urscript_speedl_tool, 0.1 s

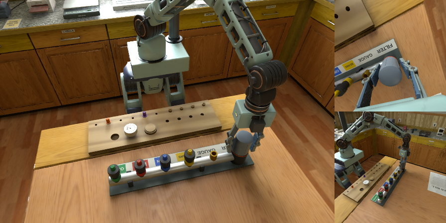R 231 611 443, 0 100 0, 100 0 5, 65. Base. Camera 694, -1 71 70, 100 2 0

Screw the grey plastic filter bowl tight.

speedl(in_tool([0.000, 0.000, 0.000, 0.01, 0.00, 0.03]), a=5)
rq_move(145)
set_base([0.000, 0.000, 0.00])
